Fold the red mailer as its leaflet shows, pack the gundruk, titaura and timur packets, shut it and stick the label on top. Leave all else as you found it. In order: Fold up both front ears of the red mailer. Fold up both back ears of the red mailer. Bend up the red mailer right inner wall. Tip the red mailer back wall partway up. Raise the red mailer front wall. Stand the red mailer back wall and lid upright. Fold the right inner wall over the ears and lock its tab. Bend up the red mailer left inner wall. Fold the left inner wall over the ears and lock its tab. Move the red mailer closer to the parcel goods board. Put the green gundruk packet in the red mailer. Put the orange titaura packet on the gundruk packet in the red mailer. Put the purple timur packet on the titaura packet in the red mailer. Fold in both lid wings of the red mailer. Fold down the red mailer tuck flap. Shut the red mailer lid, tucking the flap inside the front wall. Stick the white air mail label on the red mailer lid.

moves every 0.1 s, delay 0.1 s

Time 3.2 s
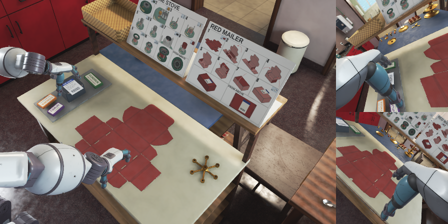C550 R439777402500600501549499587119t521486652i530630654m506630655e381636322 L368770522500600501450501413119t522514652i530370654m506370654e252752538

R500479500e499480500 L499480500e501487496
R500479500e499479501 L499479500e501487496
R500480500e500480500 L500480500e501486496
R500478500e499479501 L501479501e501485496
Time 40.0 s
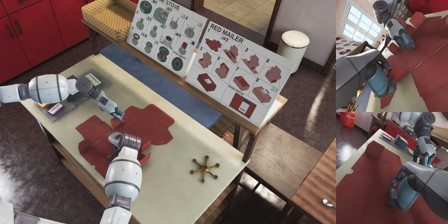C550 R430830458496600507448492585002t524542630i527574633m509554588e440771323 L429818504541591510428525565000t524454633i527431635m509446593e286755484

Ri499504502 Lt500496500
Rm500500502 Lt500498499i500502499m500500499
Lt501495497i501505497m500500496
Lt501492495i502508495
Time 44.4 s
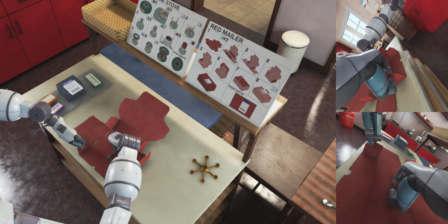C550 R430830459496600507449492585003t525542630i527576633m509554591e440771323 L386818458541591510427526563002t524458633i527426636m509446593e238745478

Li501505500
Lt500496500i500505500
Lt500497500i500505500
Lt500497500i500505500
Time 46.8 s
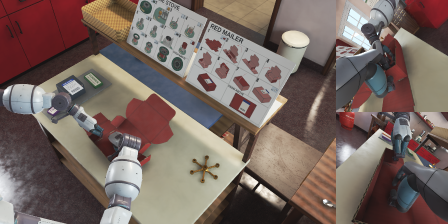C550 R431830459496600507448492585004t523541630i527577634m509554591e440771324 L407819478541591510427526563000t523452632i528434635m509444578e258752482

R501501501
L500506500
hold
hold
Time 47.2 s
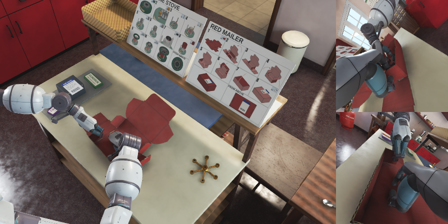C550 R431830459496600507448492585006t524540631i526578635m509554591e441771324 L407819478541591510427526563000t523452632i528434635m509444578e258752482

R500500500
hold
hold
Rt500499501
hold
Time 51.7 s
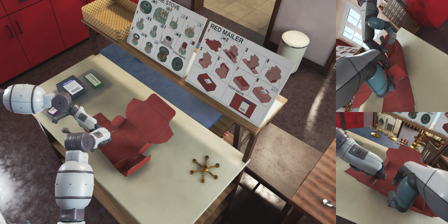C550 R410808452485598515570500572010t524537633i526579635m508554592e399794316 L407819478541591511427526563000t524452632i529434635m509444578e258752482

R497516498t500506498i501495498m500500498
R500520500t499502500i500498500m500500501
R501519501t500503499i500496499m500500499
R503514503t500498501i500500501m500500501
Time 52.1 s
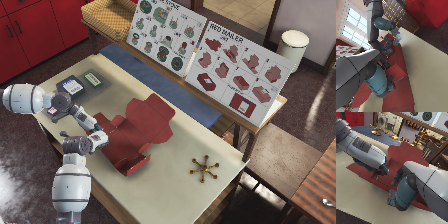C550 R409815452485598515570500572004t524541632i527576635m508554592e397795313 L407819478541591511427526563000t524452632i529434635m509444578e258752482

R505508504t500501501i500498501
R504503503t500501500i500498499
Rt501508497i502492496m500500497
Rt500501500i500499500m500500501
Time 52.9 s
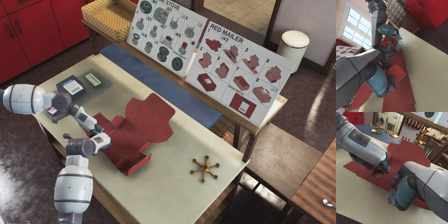C550 R410818453485598515570500572000t524546631i528568633m509554589e397795314 L407819478541591511427526563000t525452632i529434635m509444578e258752482

Rt502511496i502490496m500500496
Rm500500496
Rm500500496
Rt501512495i501489495m500500496
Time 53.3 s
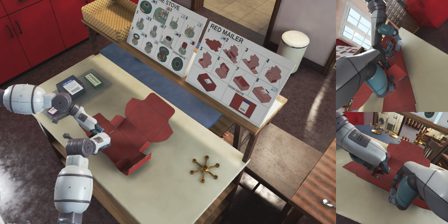C550 R411818453485598515570499572000t524547632i528567634m509554584e397795314 L407820478541591511427526563000t525452632i529434635m509444578e258752482

Rm500500496
Rt502513494i502489494
Rm500501498
L500503499500501500500t502496499i500505498
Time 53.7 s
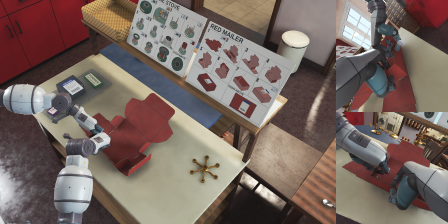C550 R411818453485598515570499572000t524547633i528567634m509555580e397795314 L407820478541591511427526563000t525452632i529434635m509444578e258752482

L504501502500503500500t500500499i500501500
L507500504500505500500t500501500i500499500
L509499506500505500500
L509498506499505500500t500501500i500499500
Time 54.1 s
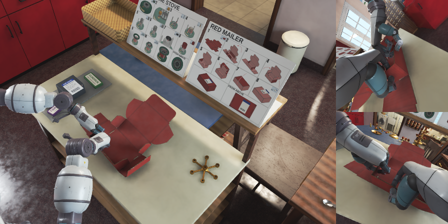C550 R410818453485598515570499572000t524548633i528568635m509555579e397795314 L409820479541591509430525567000t525453632i529433636m509444578e262753483

L508498505499506500500t500501500i500499500
L505487506499503501500t500506500i500494499m500500501
L502467507497498504500t499510500i498489499m500501507
L498460511493492510500t499510501i498489500
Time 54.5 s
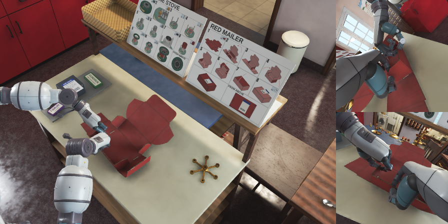C550 R411818453485598515570499572000t524547633i528567634m509555579e397795314 L411815482540591505433526570000t525457632i529429635m509444579e265750485

L494470517489487515500t499505501m500500507
L493483521487484518500m500500507e508478516
L493487523486483519500i499499500m500500507
L493488524486483520500
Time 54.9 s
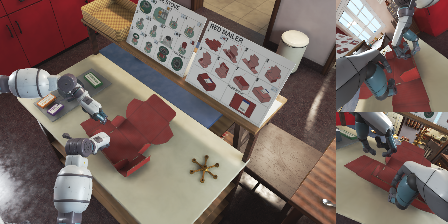C550 R411818453485598515570499572000t524547633i528567634m509555579e397795314 L408803489519598495416518551011t524464633i527420635m509445589e268741492

L493490524486483520500m500500503
L493490524487483519500
L492490524487483519500
L494492518490487515500
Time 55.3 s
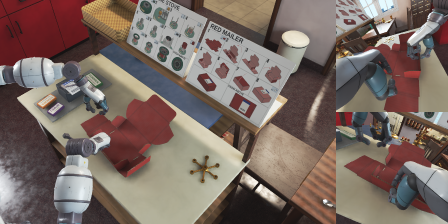C550 R411818453485598515570499572000t524547633i528567634m509555579e397795314 L403798499494597476403500525011t524464633i526420635m509445593e274735496

L498496509495494507500
L500500501499498502500
hold
L500500500
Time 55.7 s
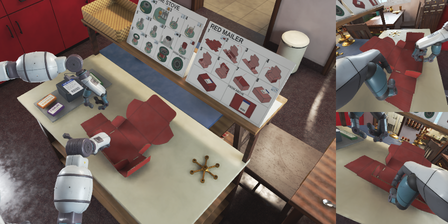C550 R411818453485598515570499572000t524547633i528567634m509555579e397795314 L402797502486594468402491516011t524464633i526420635m509445593e276734497

Lt500502502i499497502m500500501
Lt500516512i498478507m499495514
Lt500544517i500450506m497467540
Lt498568502i502441499m497428543
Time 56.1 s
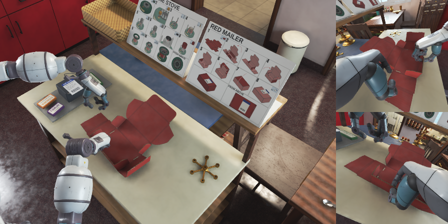C550 R411818453485598515570499572000t524547633i528567634m509555579e397795314 L402797502487594468402491516027t524473641i524407641m508443601e276734497

Lt496560489i506452492m498406524
Lt495537482i505469488m500426500
Lt499515487i503482491
Lm500486494
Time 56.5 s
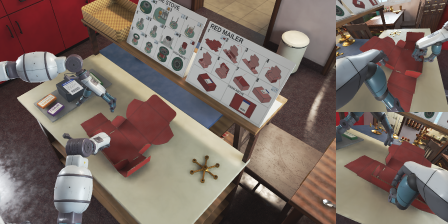C550 R411818453485598515570499572000t524547633i528567634m509555579e397795314 L402797502487594468402491516119t520541634i530344632m506344634e276734497

Lt502503496
Lm500498499
R500503500 L502503504496496500500t500493507i500503504m500504504
R500505500 L505508510488488501500t500488511i500507507m500508507
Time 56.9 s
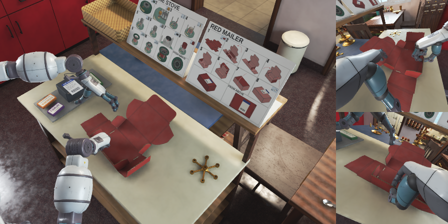C550 R411818453485598515570499572000t524547633i528567634m509555579e397795314 L402797502487594467402491515119t521544630i530340630m506340632e276735497

R500506500 L507512515482482501500i500510510m500511510
L507513516481480501500t500490506i500511509m500511509e502512494
L507513516481480500500t501492505i500511509m500511509e501512494
L507513515481480500500t501499502i500501500m500500499
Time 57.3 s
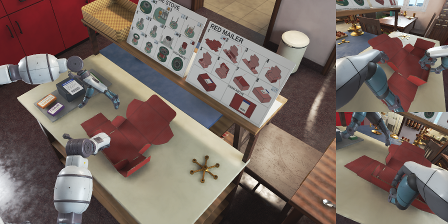C550 R411818453485598516570499572000t524547632i528567634m509555579e397795314 L406801508500579439401491488119t521529642i530353642m506354644e278740494

L507513515481479501500t500499500i500502500m500500498
L507512514481480501500t500507496i500503502m500503502
L507514513481480501500t499502498i500503503m500503504
L507514513482480501500t500498501i500503503m500503503
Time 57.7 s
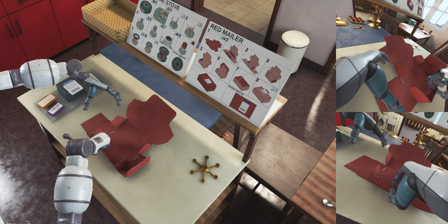C550 R411818453485598516570499572000t524547632i528567634m509555579e397795314 L409805512518561423408484466119t522531642i530356644m506355645e279747490

L507513513482480501500m500502501
L507514511481480501500t500495503
L511514505482481501500t500497501i500503501m500502501e498512491
L517513496484483503500t500492503i500507503m500504502
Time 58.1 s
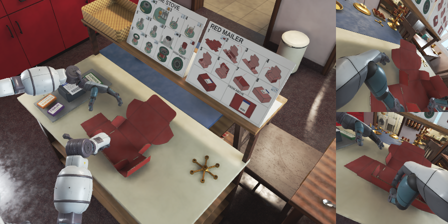C550 R411818453485598516570499572000t524547632i528567634m509555579e397795314 L413810517541538417421469446119t521527644i530358646m506358647e279753486

L521510486489489503500t500499500i500500501m500500501
L522507479495495502500t500498501i500500501m500501500
L522504476t500503499i500496498m500498499
L521503475i500499499
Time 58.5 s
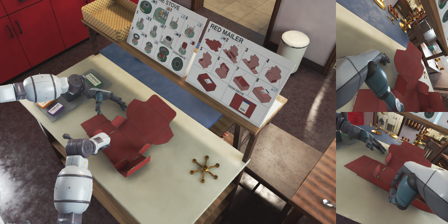C550 R411818453485598516570499572000t525547632i528567634m509555579e397795314 L422814511551528419430459441119t521523645i530360647m506359648e282756483

L516500474500501500500
L507493476500502500500
R501505501 L497487477500504500500e487493505
R502505502 L489484478501505499500i501500500e483492505
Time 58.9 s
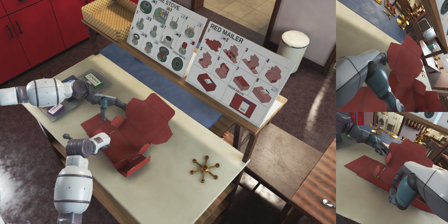C550 R411818453485598516570499572000t525547632i528567633m509555579e397795314 L427811498549529418429459443119t521525645i529358646m506358647e280756483

R503505503 L485487478502507496500e481497500
R503505503499501501500 L482495477504509494500
R503505503 L481506477505510492500
R504505504 L482510482506510489500
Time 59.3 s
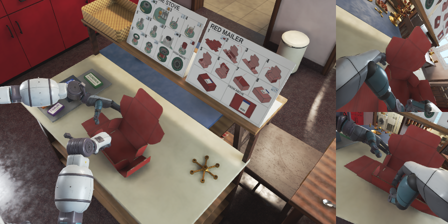C550 R412818454485598516570499571000t525547632i528567633m509555579e397795315 L420808490543530415421466449119t521525645i530357646m506358647e272757481

R503505504499500500500 L483516484506509487500
L483519487506507486500i501502501
R501505502 L487517489505502489500i500503502
L494511492502496494500i500504503
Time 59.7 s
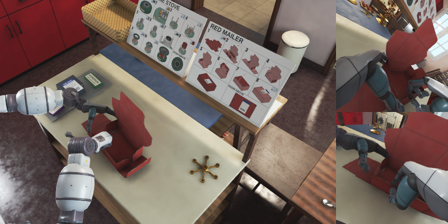C550 R412818455485598515570500571000t525547632i528567633m509555579e397795316 L412815483540531414412489454119t521525645i531355645m506355646e268766472

L499505494501493498500i499505503
L500504493500492500500i499507503m499504501
L501503493499491501500i498508503
L500503493499491501500i498508503m499504501
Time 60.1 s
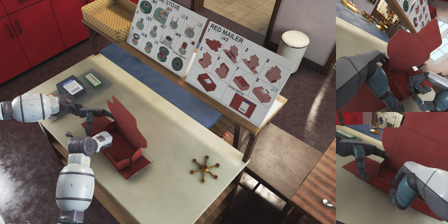C550 R413818455485598515570500571000t525547632i528567633m509555579e397794316 L413816481551531420418492444119t521526644i531355645m506356646e262768468

L500503495499493500500t501500500i498508503m499504502e488500497
Re503500500 Li498508503m499504502e494499500
L500503498499499501500i498508503m499504502
hold
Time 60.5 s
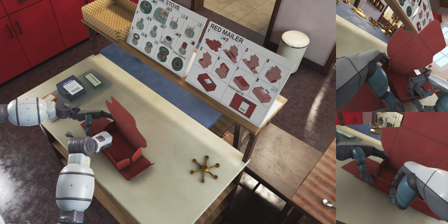C550 R413818455485598515570500571000t525547632i528566633m509555579e398794316 L413816480557531424421493439119t522526645i531358646m506357647e259769467

Lt499500500i497507503m500504501
Rt501511496i501492499m500500499
Rt501502506i498506512m500500501
Rt499478520i495533522m500499506
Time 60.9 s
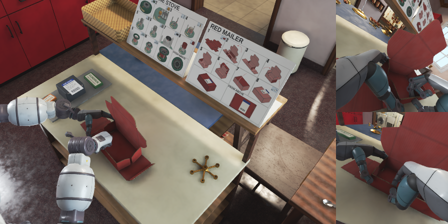C550 R413818455485598515570500571000t525547632i528566635m509555579e398794316 L414816480557531424422493438119t521525645i530358646m506358648e259769467

Rt497451521i493554518m500500507 Lm500503500
Rt496448513i496552506m500500507
Rt499463502i499529498 Li499504502
Rt500481497i501512497m500500507 Lm499500500
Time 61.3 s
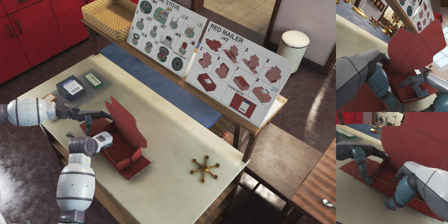C550 R413819455485598515570500571069t522499655i521622655m509555587e398795316 L413816480557531424422492438119t521526644i529361647m506360648e259769467

Rt500491498i501505499m500499506 Li500503501
Ri500503499 Li500503501m500499500
Rm500500501 Li500502501
Li500501501m500499500
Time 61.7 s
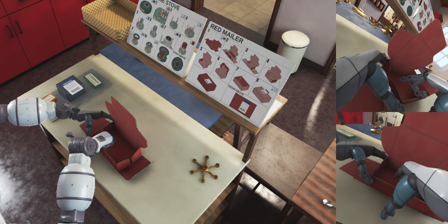C550 R413819455485598515570500571085t522487652i522629653m509554593e398794316 L413816480557531424422492438119t521526645i529361647m505359648e259768467

Lm500499500
Li500502501
R501487499499499499500 Lt501499501
R501468497498497498500 Li500502500
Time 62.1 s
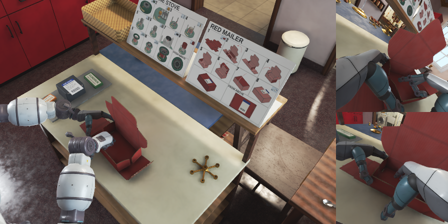C550 R413819455485598514570500571086t522486652i522630653m509554593e399794317 L413816480557531424422492438119t521526645i530359647m505358648e259768467

R502457497498496498500
R502457496497496498500t500505502i500494502
R514463488499487497500t500510502i500489502e536486495
R531472476501475496500t500512501i500487501 Lt500497501m500499500
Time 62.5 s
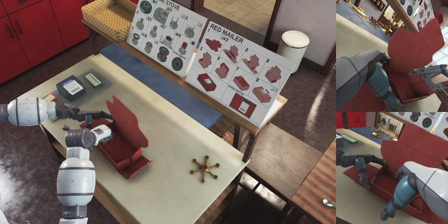C550 R414801453488599511565499576082t522488652i522627654m509554593e409791319 L413816480557531423422492439119t522527645i530359646m505358648e259768467

R544478467502468496500t500512500i500488500
R546479464503466497500t500510500i500490500
R547481464503465497500t500510500i500490500 Lt500497500i500502501
R547485464503466497500t500506500i500494500
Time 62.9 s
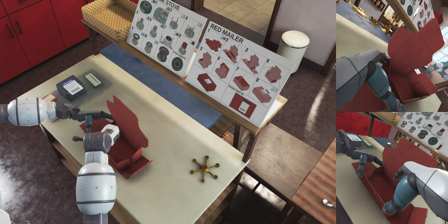C550 R432791439491599509523493597059t522503653i522611655m509554593e436773299 L414816479557531424422491439119t521527645i530358646m505358648e259768467

R550492464503467497500t500504500i500495500e540453461
R554499463503468498500t500504500e529460468 Lt502498501
R555505462504469498500e522468477 Lt501499501
R556507462504471498500t499500500e517475486
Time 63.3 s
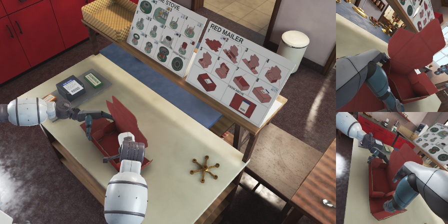C550 R454789424492599509473489596050t522509653i522604655m509554593e450756285 L413816480557531424422491439119t522525645i530358646m505357648e259768467

R552515463503473499500t499506500i500492500m500500499e512484495 Lt501499501i500503502
R548521466503477499500t500501500i500499500m500500501e508491502 Lt501498501
R532518476501485499500t500501500i500501500m500500501 Lt500498501
R514508490500494499500t500499500m500500501
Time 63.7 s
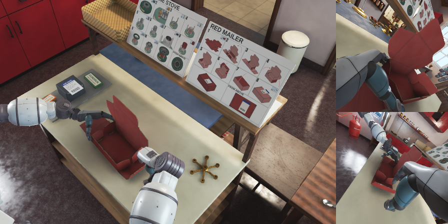C550 R476796408491599512439485578046t521512653i522602655m509554593e454751284 L414816480557531424422491438119t523526645i530358646m505357648e259768467

hold
Lt499497501
hold
Li499503501
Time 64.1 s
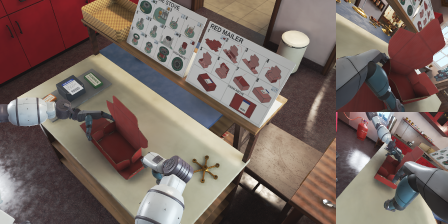C550 R477796408491599511438486577047t521512653i522603655m509554593e454751284 L413816480557531424422492439119t522526645i530358646m505357648e259768467

Rt500501500i500499500
R499509497503500502500 Lt501497501
R498521493507499506500t500509500i500492500m500500498
R498530493509500508500t500502500i500498500m500500499 Lt502497501
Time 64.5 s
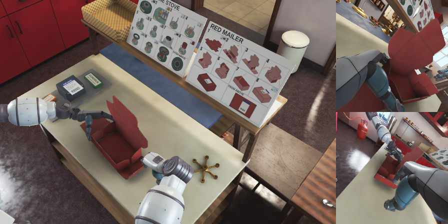C550 R476799407489598514438482577046t521513653i522602655m509554593e451753283 L413816480556531423422491439119t522526645i530358646m505357648e259768467

R500531497511500508500t500504500i500496500 Lt503497501i500503501
R497530502511500508500t500499500i500499500m500500501
R494527507509500507500t501508499i501491499m500500499 Lt503498501
R488518514508500506500t500501500i500498500m500500501 Lt503498501
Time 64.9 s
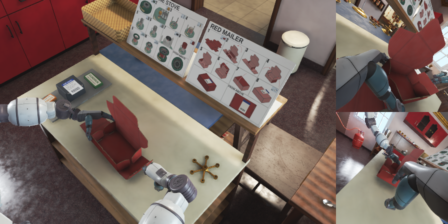C550 R474813408475592530442461572037t521518653i522596655m509554592e444762285 L413816479556531424422491439119t524525645i530358646m505357648e259768467

R483507522507500506500t500503500i500497500
R482501521507500506500t500501500i500498500m500500501
R486497517507500505500t501513498i501487498m500500497
R488494514507500505500t502524495i503477495m500499496 Lt501498501
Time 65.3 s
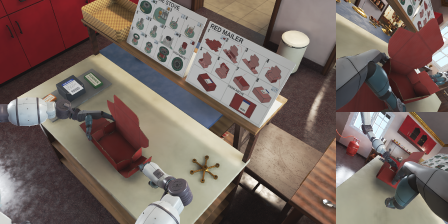C550 R468814416468586539446449567032t522521653i522592654m509554593e439769291 L413816480556531423421491439119t526526645i530358646m505357648e259768467

R487490514506500505500t499500500i499503500m500500499
R486488515505500504500t499492502i498512502m500500503
R485487517504500503500i497518503m500500503e497504505
R485487518503500503500m500500502
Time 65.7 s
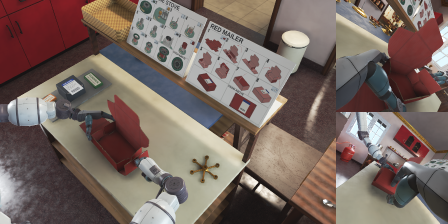C550 R462809423462580546450440562026t521526653i522590654m509554592e436772294 L413816480556531423422491439119t526527644i530358646m505357648e259768467

R485488518504500503500i499505501 Li500504502
R485491518504500503500
R486495517504500503500
R487498516503500502500
